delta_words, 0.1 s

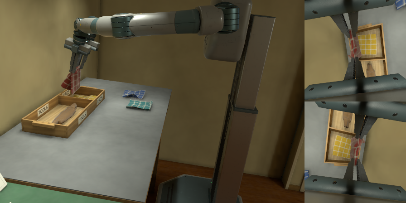R -383 404 1620, -27 96 -9, -96 -25 13, 11. L -397 405 1516, -23 96 16, 96 25 -13, 4. Base. Camera 604, 3 34 94, 99 -10 0

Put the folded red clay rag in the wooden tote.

R left 21 down 18 away 3 tipaway 0 close 4 L left 21 down 18 away 2 tipaway 0 close 1 B500500500
